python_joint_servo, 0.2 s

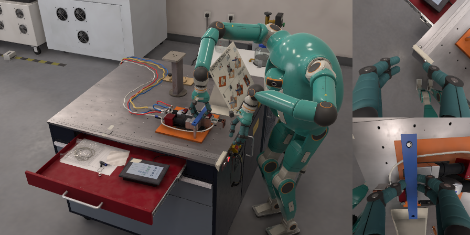R joints 116 29 -109 75 115 -66 101, 520 -14 908, 1 -3 -100, 76 -65 2, 18, tips 0 -18 145, 12 17 146, -12 17 146. L joints 64 80 -50 127 -111 80 -27, 456 273 944, 37 1 -93, 0 -100 -1, 47, tips 0 33 146, 12 -32 146, -12 -31 146. Torso joints 468. Base. Camera 1083 1636 2002, -22 -82 -54, -96 27 -3
right.servo_j([2.021, 0.502, -1.894, 1.303, 2.010, -1.145, 1.762])
right.gripper.move(0.018)
right.move_thumb(0.000, -0.018, 0.145)
right.move_index(0.012, 0.017, 0.146)
right.move_middle(-0.012, 0.017, 0.146)
left.servo_j([1.124, 1.394, -0.873, 2.212, -1.941, 1.388, -0.464])
left.gripper.move(0.047)
left.move_thumb(0.000, 0.033, 0.146)
left.move_index(0.012, -0.032, 0.146)
left.move_middle(-0.012, -0.031, 0.146)
torso.move(0.468)
base.move(0.000, 0.000, 0.000)

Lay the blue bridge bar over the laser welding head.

right.servo_j([2.012, 0.497, -1.896, 1.299, 2.004, -1.139, 1.762])
right.gripper.move(0.003)
right.move_thumb(0.000, 0.005, 0.134)
right.move_index(0.012, 0.000, 0.139)
right.move_middle(-0.012, -0.001, 0.139)
left.move_thumb(0.000, 0.033, 0.145)
left.move_index(0.012, -0.031, 0.146)
